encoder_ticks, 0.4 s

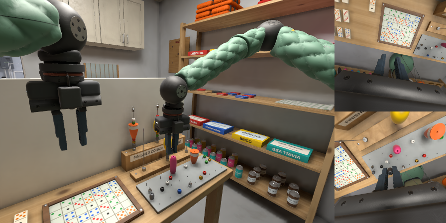R joints 122 13 -116 113 114 -63 96, 604 120 136, 0 0 -100, -16 -99 0, 13. L joints -45 105 62 125 108 -96 51, 568 410 257, 0 0 -100, 5 -100 0, 24. Torso joints 539. Camera 215 438 401, 77 -58 -25, -60 -80 3
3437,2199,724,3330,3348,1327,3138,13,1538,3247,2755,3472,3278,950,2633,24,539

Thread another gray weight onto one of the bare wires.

3440,2181,781,3208,3403,1232,2962,0,1538,3247,2756,3472,3278,950,2633,24,539
